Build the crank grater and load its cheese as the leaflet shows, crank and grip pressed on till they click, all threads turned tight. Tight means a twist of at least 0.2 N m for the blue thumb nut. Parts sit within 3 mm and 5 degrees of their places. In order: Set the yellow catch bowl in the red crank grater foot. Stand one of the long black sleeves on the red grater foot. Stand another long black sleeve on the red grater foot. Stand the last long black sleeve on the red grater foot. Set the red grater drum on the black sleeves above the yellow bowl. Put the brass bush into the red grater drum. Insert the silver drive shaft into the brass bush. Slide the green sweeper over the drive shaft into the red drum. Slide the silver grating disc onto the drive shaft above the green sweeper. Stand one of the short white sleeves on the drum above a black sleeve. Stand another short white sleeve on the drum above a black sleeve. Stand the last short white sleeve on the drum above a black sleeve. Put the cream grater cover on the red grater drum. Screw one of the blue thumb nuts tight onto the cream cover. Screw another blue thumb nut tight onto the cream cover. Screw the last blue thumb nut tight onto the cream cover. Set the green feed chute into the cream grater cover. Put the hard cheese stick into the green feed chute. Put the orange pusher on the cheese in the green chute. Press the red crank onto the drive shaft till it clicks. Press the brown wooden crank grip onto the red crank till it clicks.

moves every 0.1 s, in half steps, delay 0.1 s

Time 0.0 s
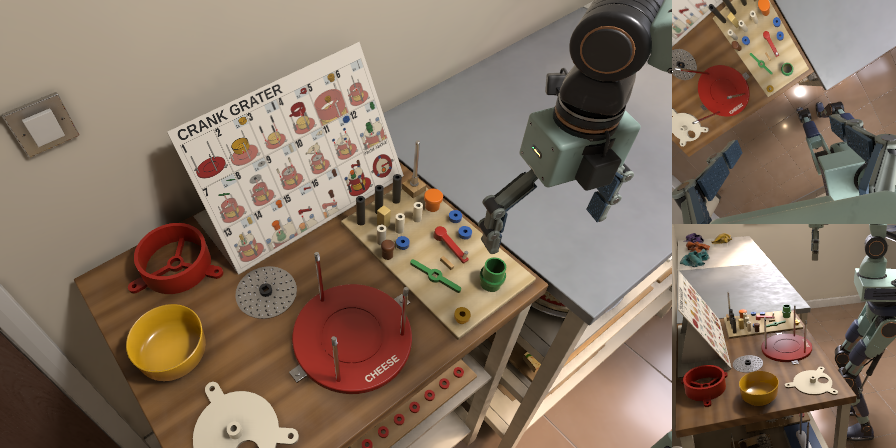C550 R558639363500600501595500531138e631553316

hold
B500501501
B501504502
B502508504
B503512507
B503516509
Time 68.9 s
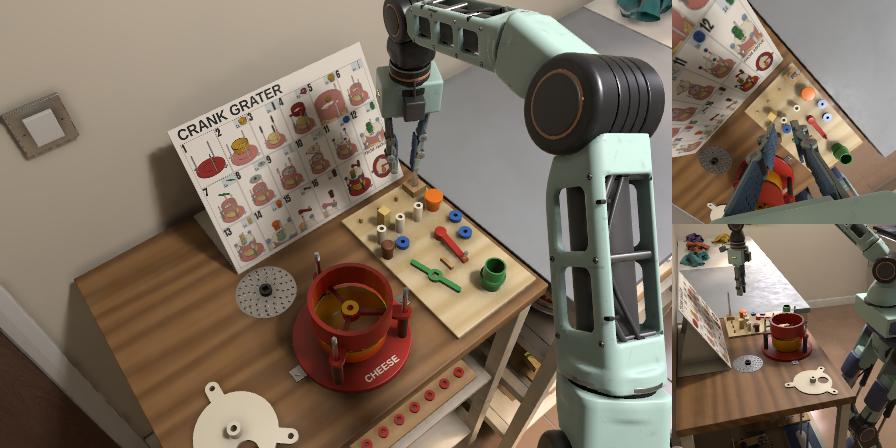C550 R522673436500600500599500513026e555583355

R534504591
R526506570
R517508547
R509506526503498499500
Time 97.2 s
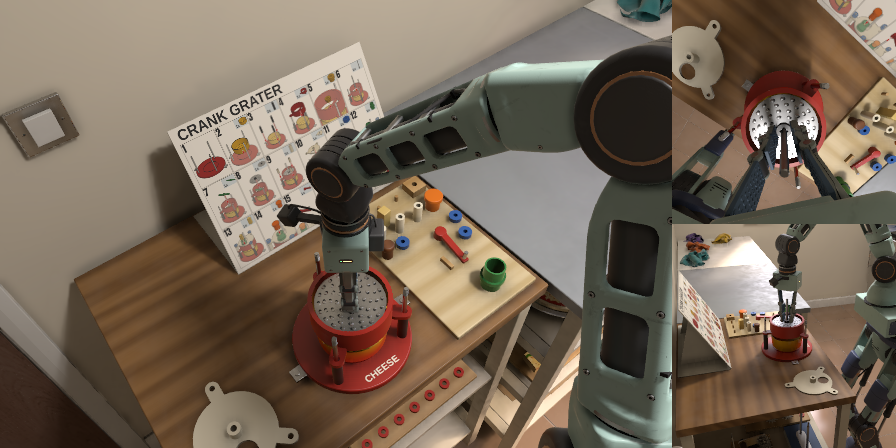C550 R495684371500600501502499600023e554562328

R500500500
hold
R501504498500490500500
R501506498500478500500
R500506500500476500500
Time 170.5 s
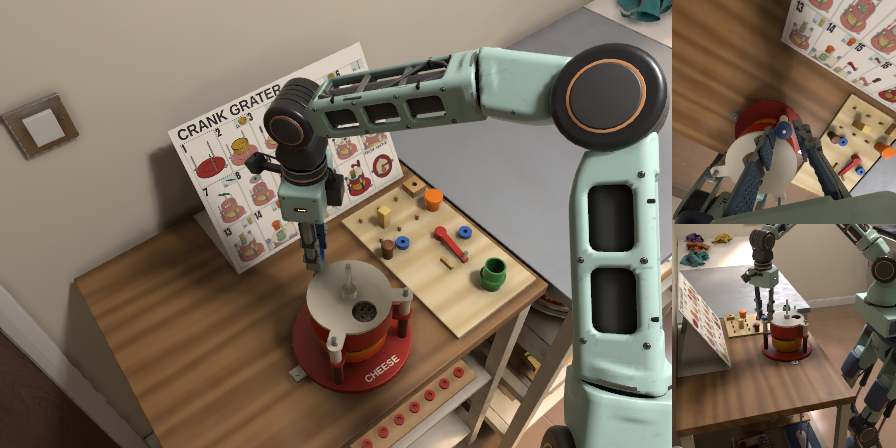C550 R482678389500600501506499600033e558581353

R498500499500398500500e517532525
R500500500500396500500
R502500501498396499500
R500502500498396499500e514534523
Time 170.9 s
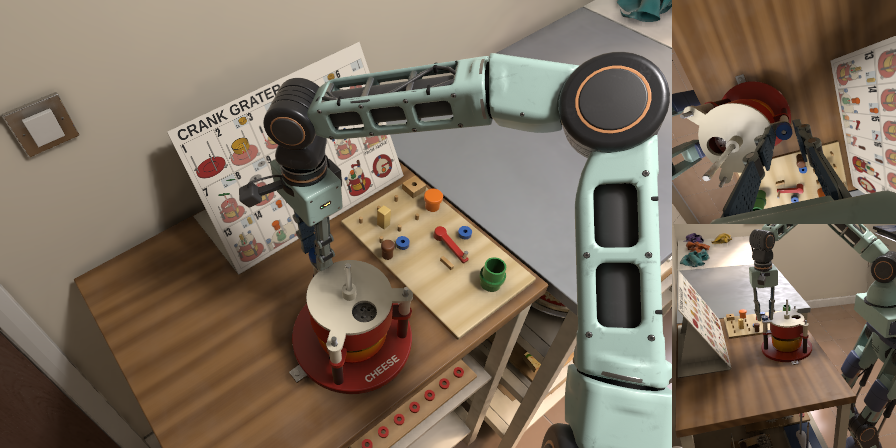C550 R482678389500600501435499576033e562588359

R498502499497398501500
R500500500497398501500
R500500500500398500500e512532518
R498500499500412500485
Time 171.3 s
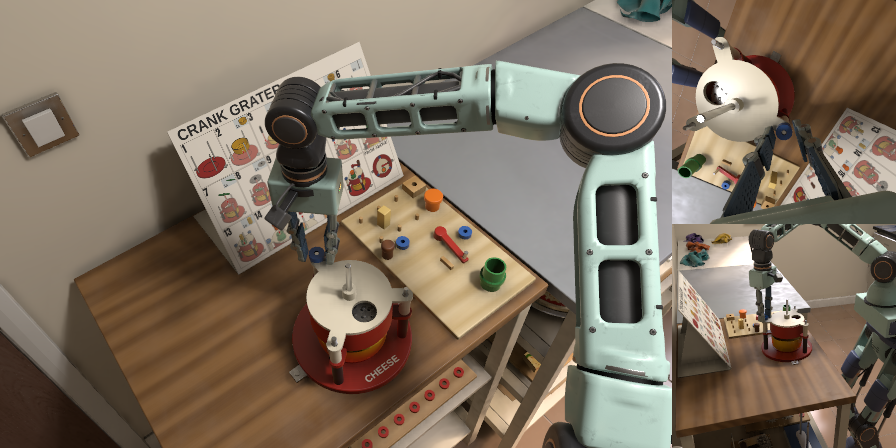C550 R482678389500600500400500509033e565595363

R500500500500484500500
R500500500500560500500e496482489
R500500500502596501500
R500500500502602501500e488468482
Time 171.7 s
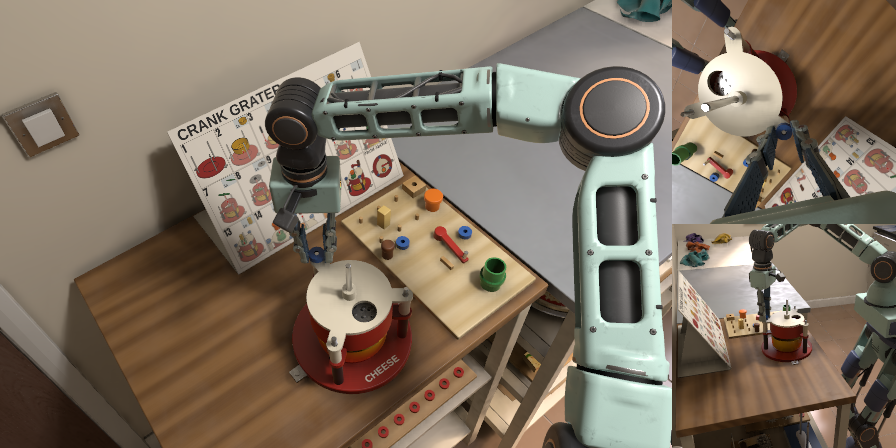C550 R482678389500600500400500504026e566597364

R500500500501604498500
R500500500500604500500
R500500500503606499500e485468478
R500500500503602499500
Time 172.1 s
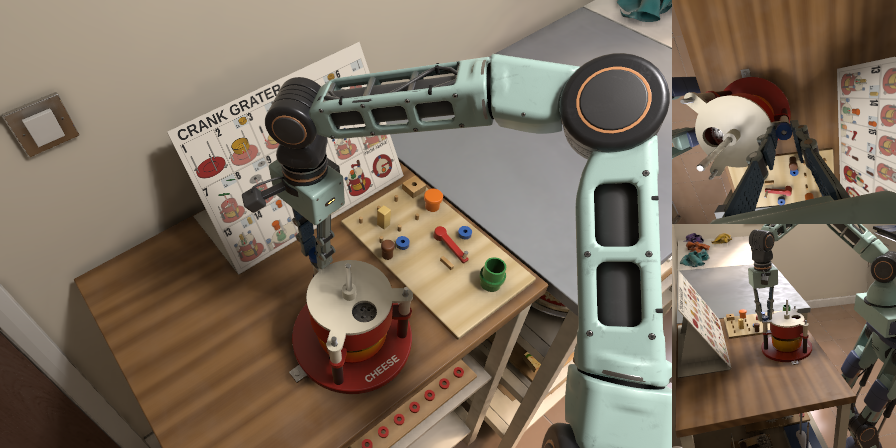C550 R482679389500600500439500579026e563589360

R500500500502602501500
R500500500502602501500e481472474
R500500500503604499500
R500500500501604498500
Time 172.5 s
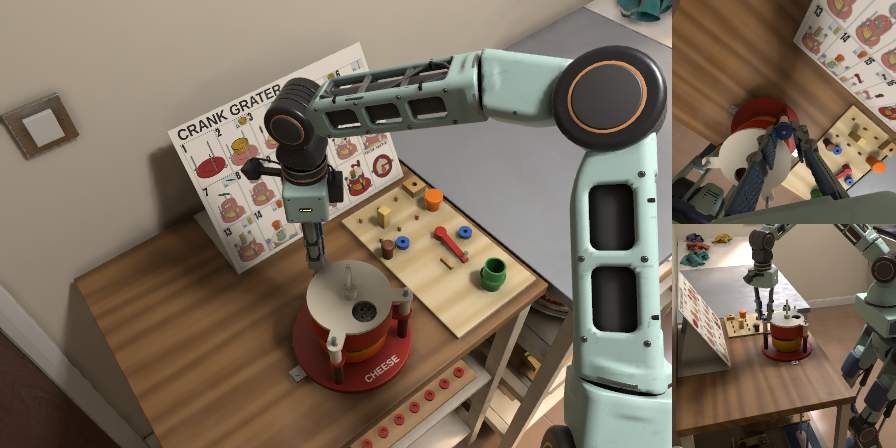C550 R482679389500600500511500599026e559583355

R500500500503604499500e478474475
R500500500503602499500
R500498500501604498500
R500498500501606498500e476478474
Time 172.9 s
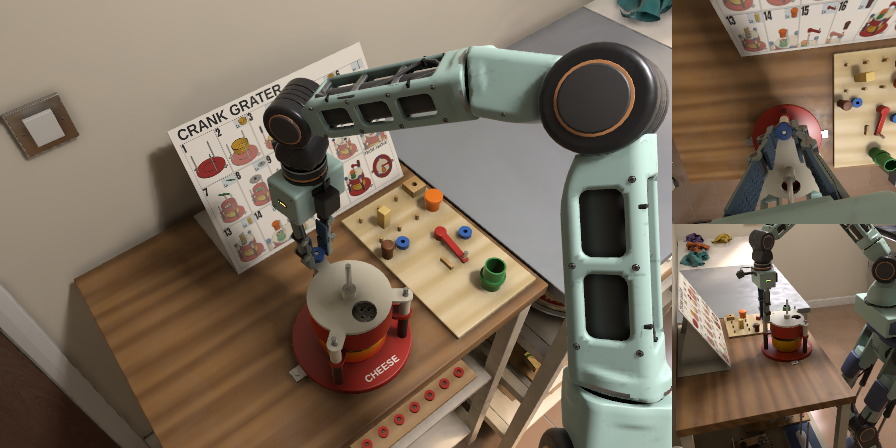C550 R482679389500600500577500564026e554578349

R500498500503604499500
R500498500503604499500
R500498500503604499500e477482477
R500498500501604498500
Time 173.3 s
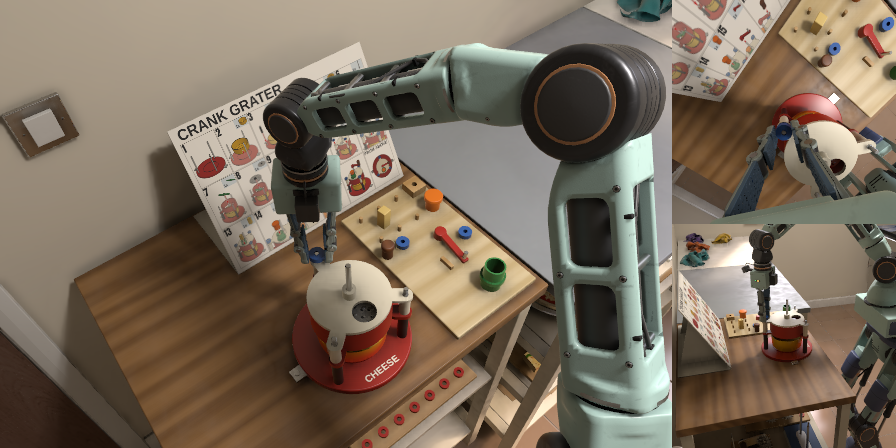C550 R482679389500600500600500491026e549573344

R500498500501604498500
R500498500501602498500
R500498500501604498500e479490482
R500498500501604498500
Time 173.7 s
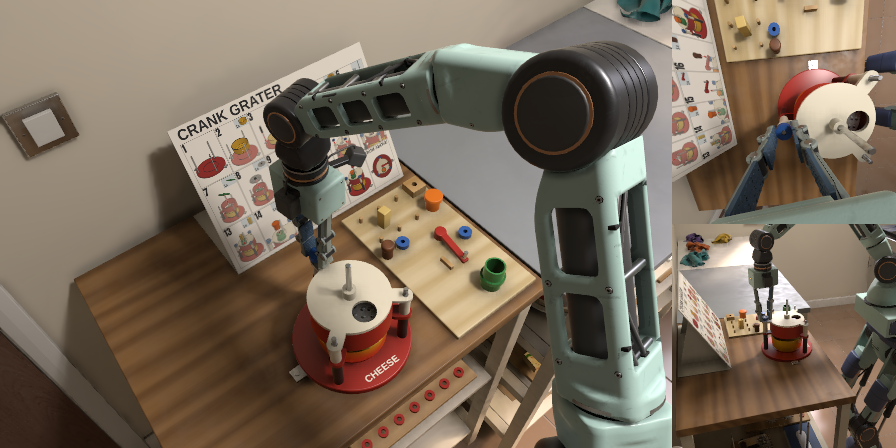C550 R482679389500600500565500424026e544570339

R500498500501604498500
R500498500501598498500
R500498500501562498500e491498492
R500498500501522498500
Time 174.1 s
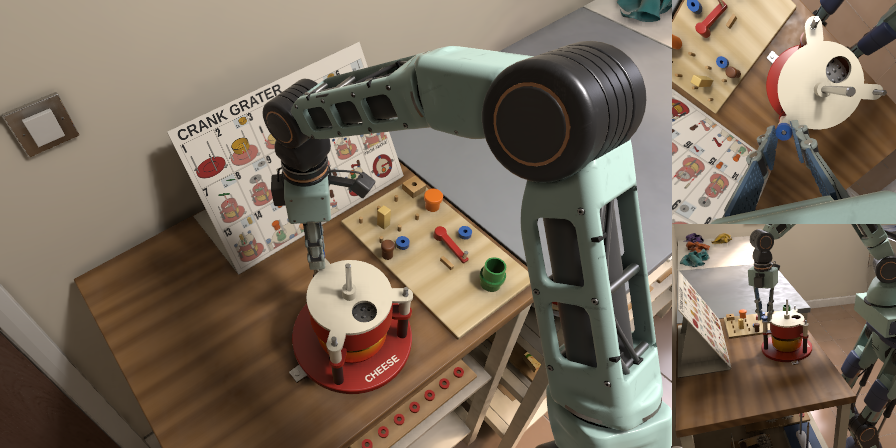C550 R482679389500600500505500400026e540568336

hold
hold
R500498500500458500510
R500498500500414500507
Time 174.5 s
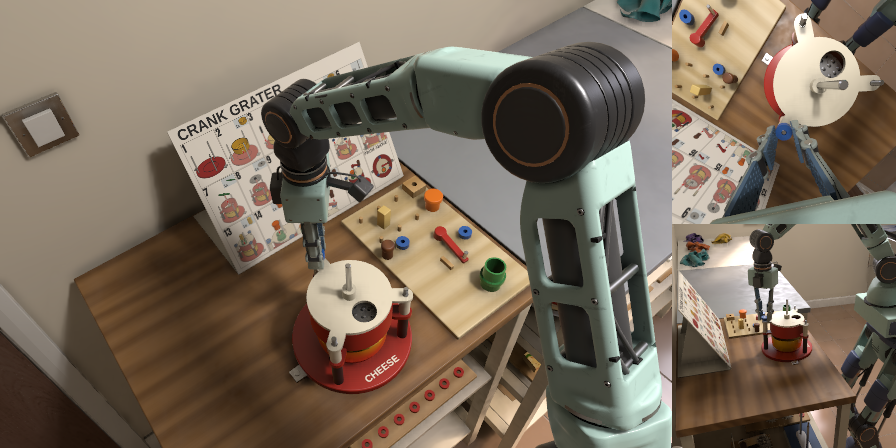C550 R482679389500600500495500400026e539569336

R500498500500396500500
R500500500500398500500e524510519
R500502500497398501500
R502502501497396501500
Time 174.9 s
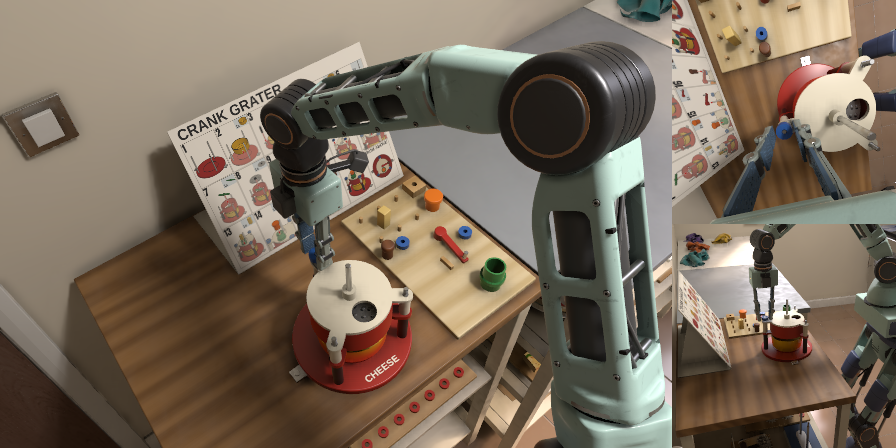C550 R482679389500600501567501426033e543570339

R500500500500394500500
R501500498500396500500e525514524
R501500498498396499500
R502500501498398499500
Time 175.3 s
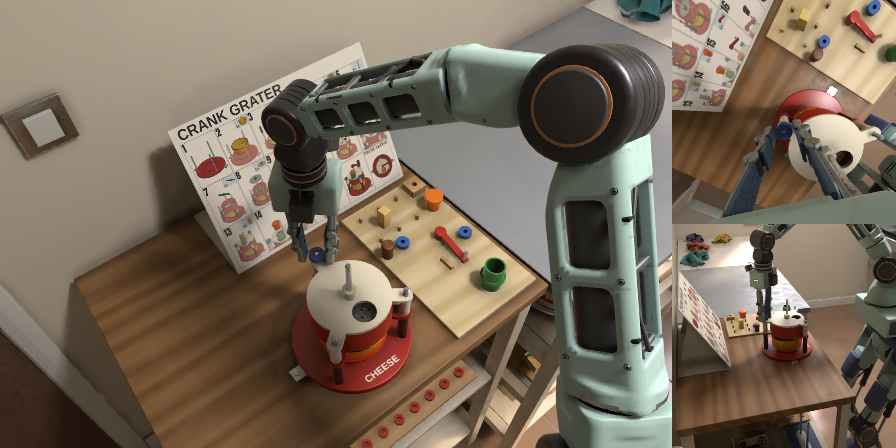C550 R482679389500600501600500496033e548572343

R498500499498398499500e522518525
R498500499497398501500
R499502502499396502500
R500502500500398500500e525524524
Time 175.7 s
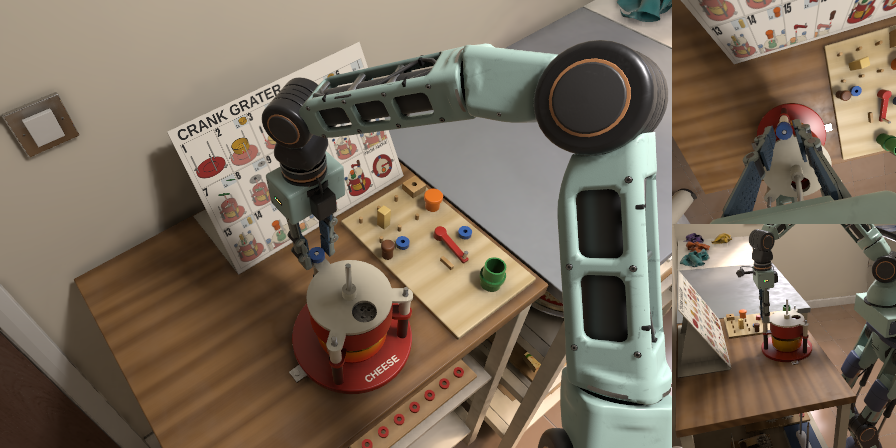C550 R482679389500600500575500566033e553576348

R501500498498396499500
R500500500498398499500
R500500500500396500500e522528525
R500500500500396500500
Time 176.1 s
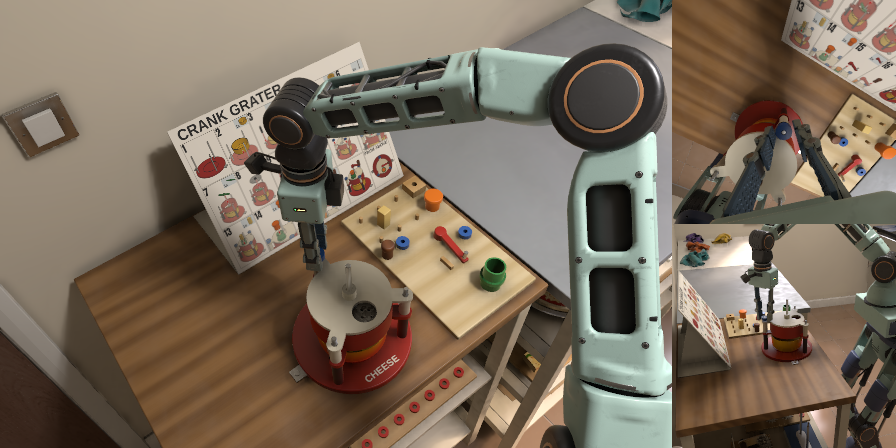C550 R482679389500600501507499600033e558582354

R500502500498396499500
R500502500498398499500e517532525
R500500500500398500500
R500500500499398502500
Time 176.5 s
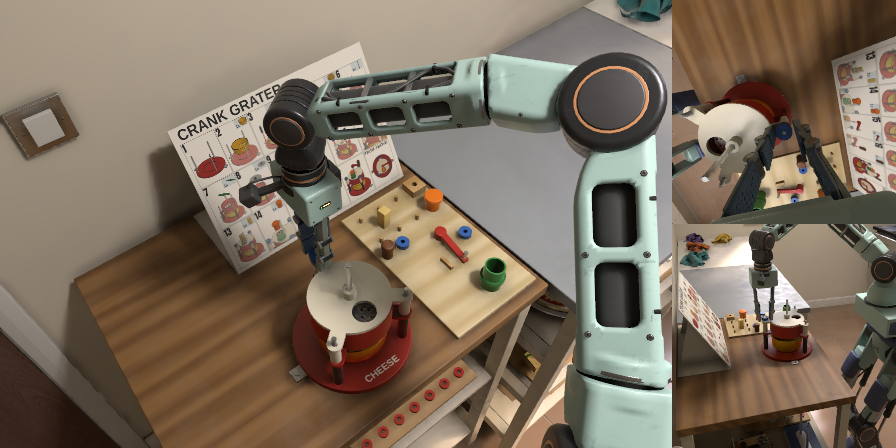C550 R482679389500600501435500576033e562588359

R498500499498398499500e514536523
R500500500498396499500
R500502500498398499500
R500500500500410500485
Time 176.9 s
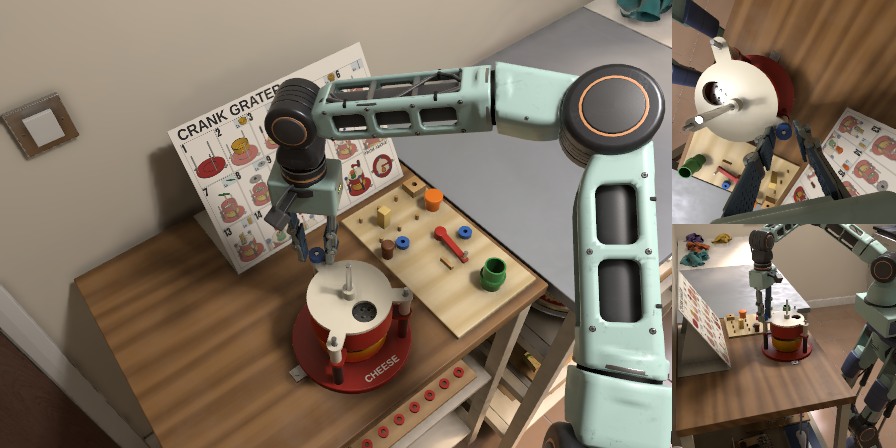C550 R482679389500600501402500519033e565595364

R498500499500482500500e503508503
R500500500500562500500
R500500500500596500500e492472483
R500500500502604501500
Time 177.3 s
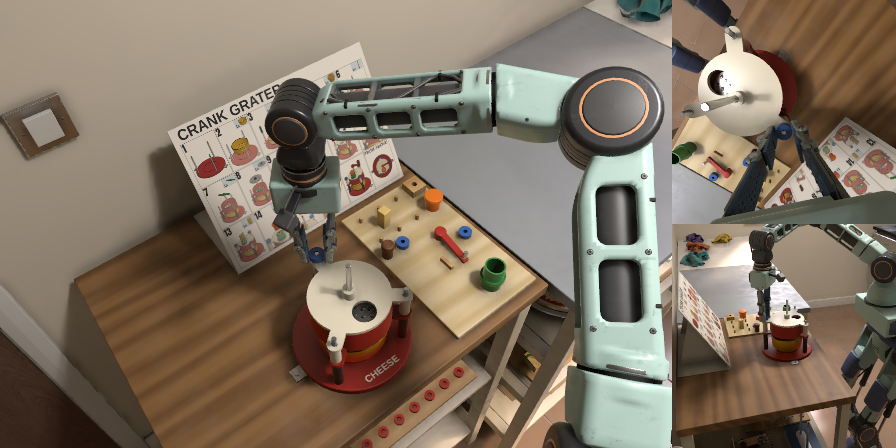C550 R482679389500600500401500514026e565597364

R500500500502602501500e489468480
R500500500503602499500
R500500500503602499500
R500500500502606501500e484470478
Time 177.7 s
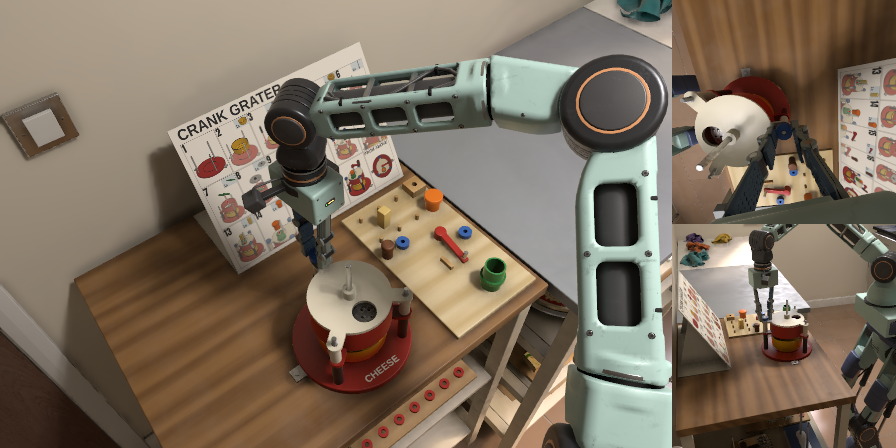C550 R482679389500600500438500579026e563590360

R500500500502604501500
R500500500503602499500
R500500500503602499500e480472476
R500500500503606499500
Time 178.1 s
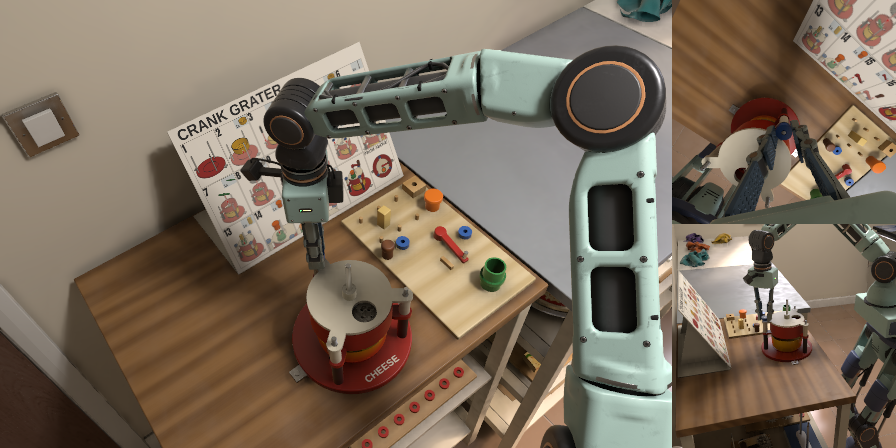C550 R482679389500600500511500599026e559583355

R500500500503604499500
R500500500503604499500e478474475
R500500500503604499500
R500500500503604499500
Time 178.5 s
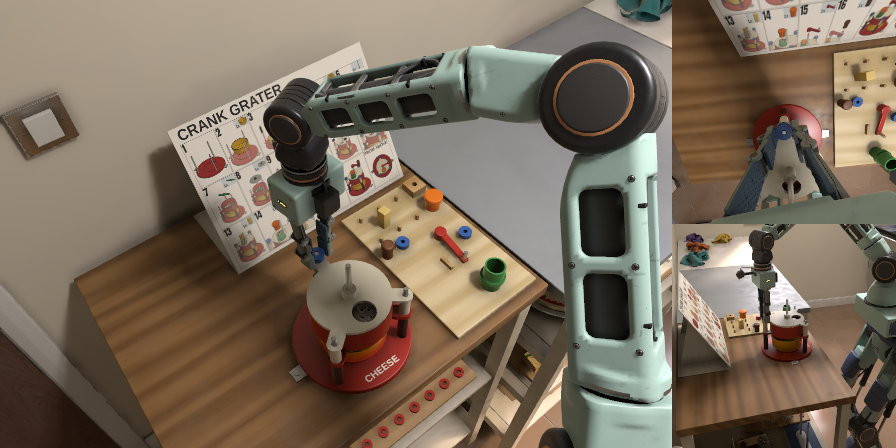C550 R482679389500600500577500564026e554578350

R500500500503604499500
R500500500501602498500e477484477
R500500500501602498500
R500498500501604498500
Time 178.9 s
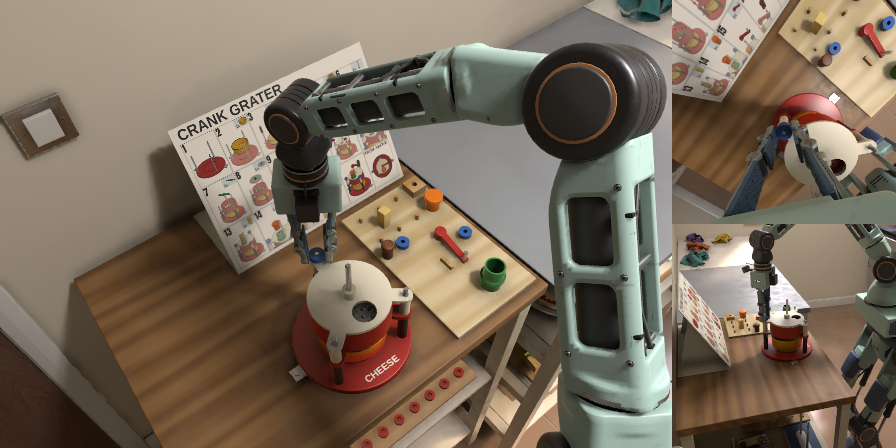C550 R482679389499600500600501491026e549573344

R500498500501604498500e478488480
R500498500501604498500
R500498500501602498500
R500498500501604498500e477490483
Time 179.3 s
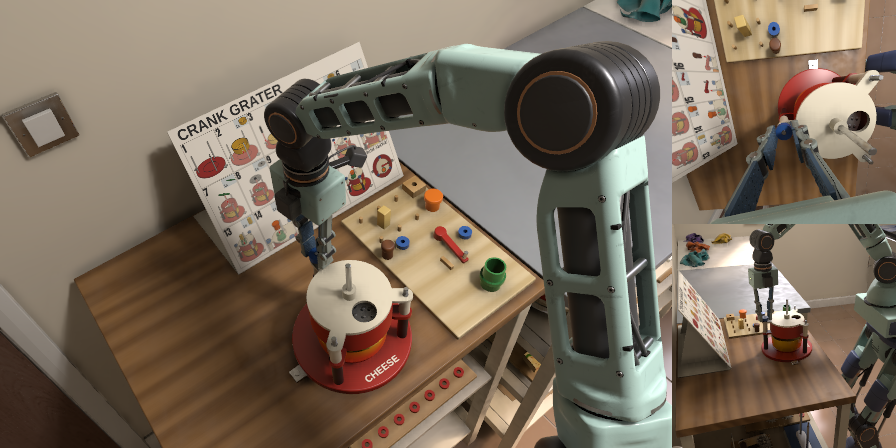C550 R482679389499600500565501424026e545571340

R500498500501604498500
R500498500501596498500
R500498500501560498500
hold
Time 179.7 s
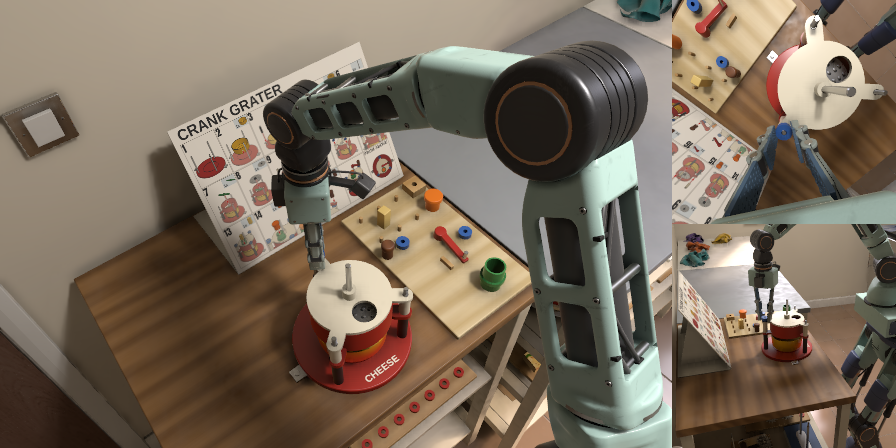C550 R482679389500600500499500400026e540568336

hold
R500498500500500500500
R500498500500494500510
R500498500500458500507e513504510
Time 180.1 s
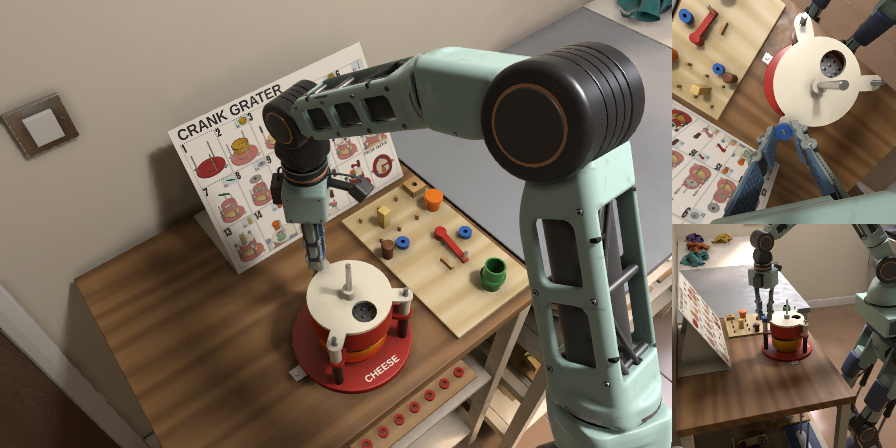C550 R482679389500600500495500400026e539568335

R500498500500418500500
R502500501500400500500
R500502500498394499500
R500502500498398499500e523512523
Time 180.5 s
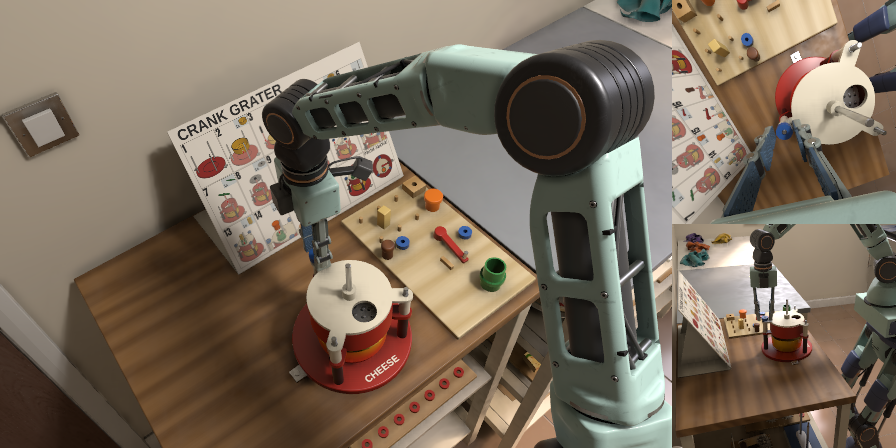C550 R482679389500600501552501415033e542569338

R500502500498396499500
R500500500500396500500
R500500500499396502500e525516522
R500500500497398501500
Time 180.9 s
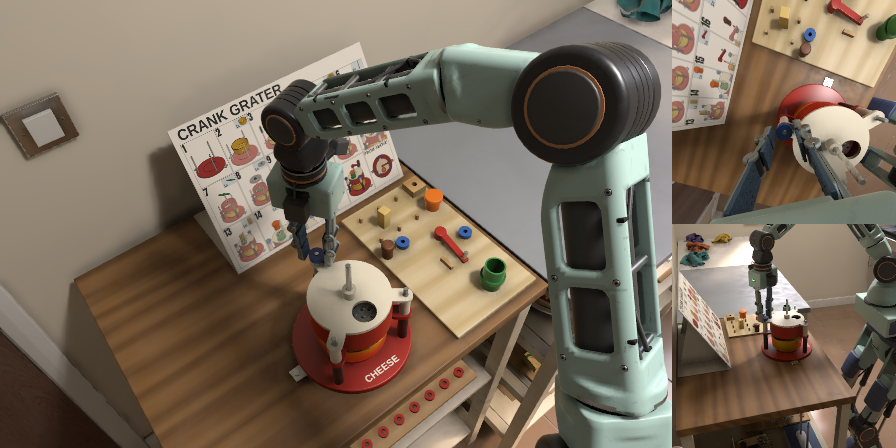C550 R482679389500600501597500476033e547572342

R502500501498398499500
R498500499500396500500e524518526
R499500497500396500500
R502502501498396499500
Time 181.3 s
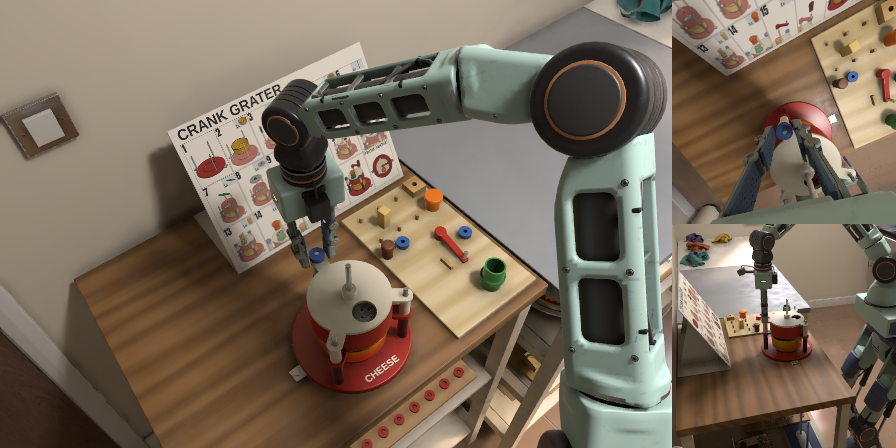C550 R482679389500600501591499542033e552575347

R500502500498396499500e523526527
R500500500498396499500
R500500500499396502500
R498500499499396502500e524530526
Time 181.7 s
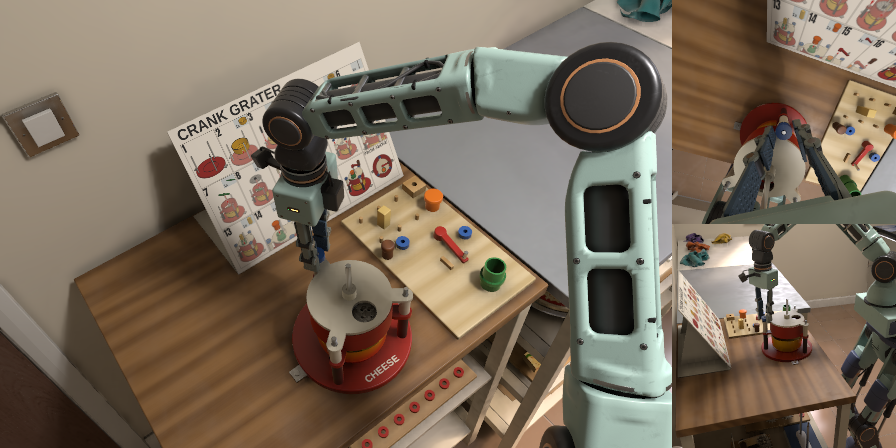C550 R482679389500600501526499597033e557580353

R501500498498398499500
R500500500498398499500
R500502500500396500500e517532525
R500502500500396500500
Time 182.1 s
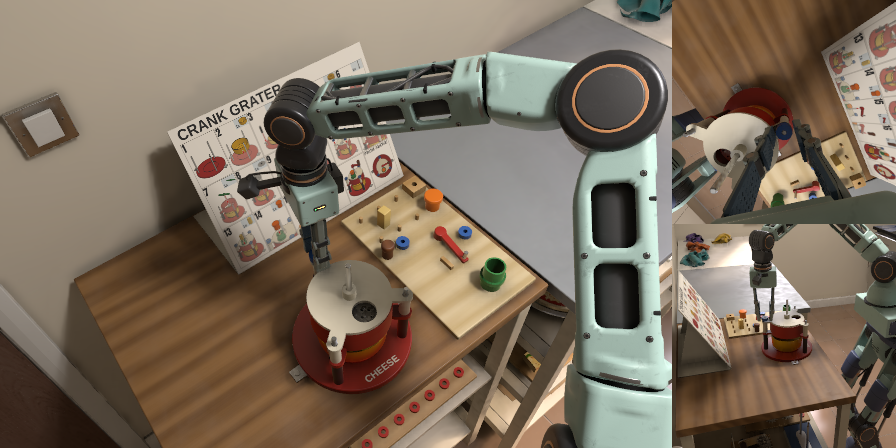C550 R482679389500600500451500587033e561587358

R500500500500396500500
R500500500498398499500e513534521
R500500500498398499500
R499500502500398500500e511536520
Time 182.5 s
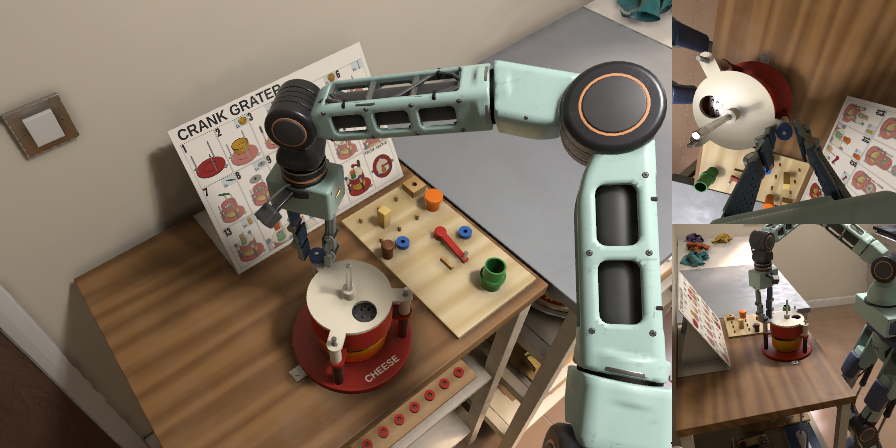C550 R482679389500600500404500528033e565594363

R498500499500412500485
R499502497500484500500
R500500500500560500500
R500500500500596500500e491472485
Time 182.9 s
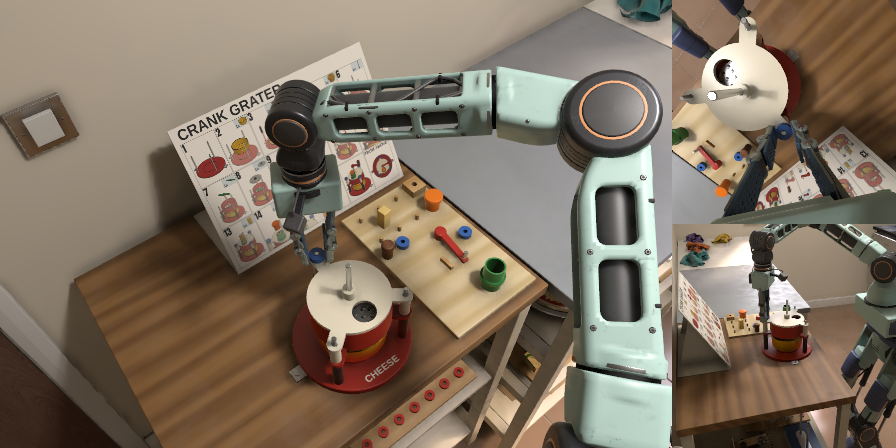C550 R482679389500600501400500494026e566598365

R500500500500604500500
R500500500502604501491e489468480
R500500500503604499500
R500500500503604499500
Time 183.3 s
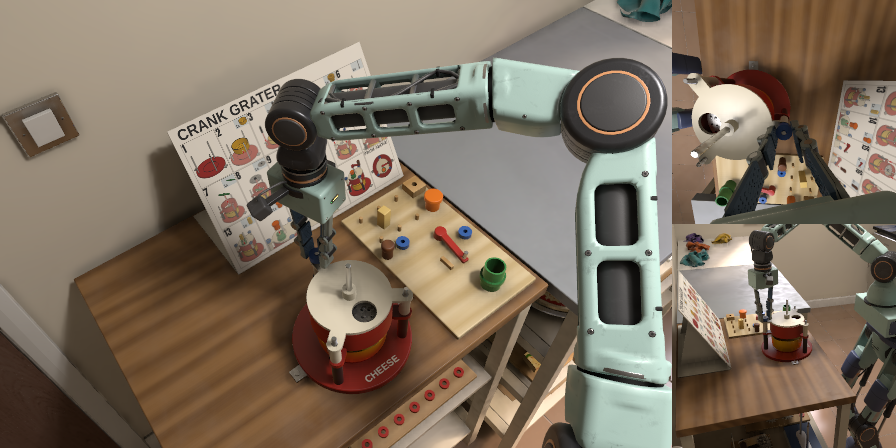C550 R482679389500600500418500558025e564592361

R500498500502604501500e484468478
R500498500502604501500
R500498500503600499500
R500498500503574499500e486480483
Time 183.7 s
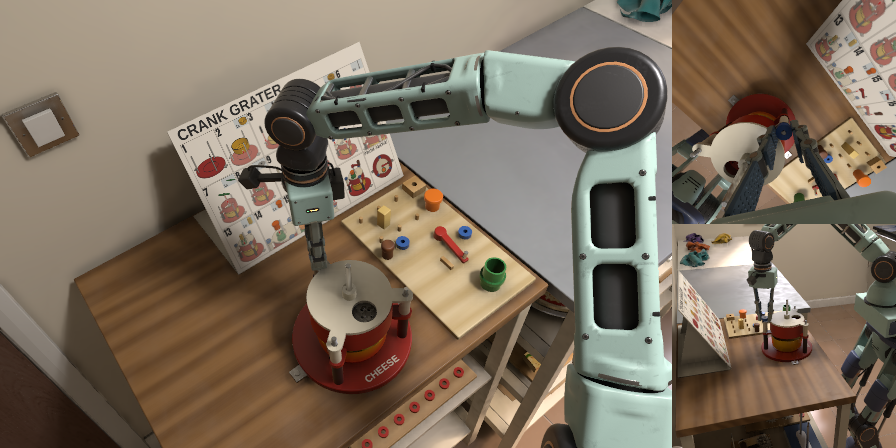C550 R482679389500600500491500600025e560585356

R500498500503550499500
R500498500500538500500
R500498500500534500500
R500498500502534501500
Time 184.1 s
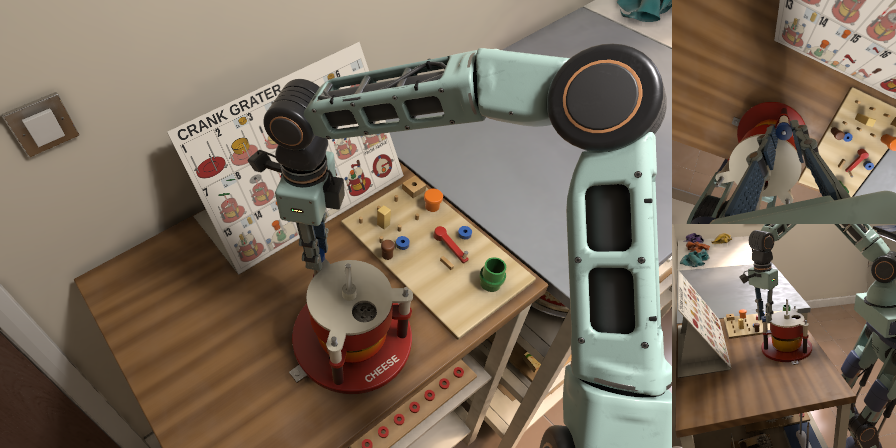C550 R482679389500600500529500596025e558582354

R500498500502538501500
R500498500501562498500
R500498500501588498500e480480480
R500498500503600499500
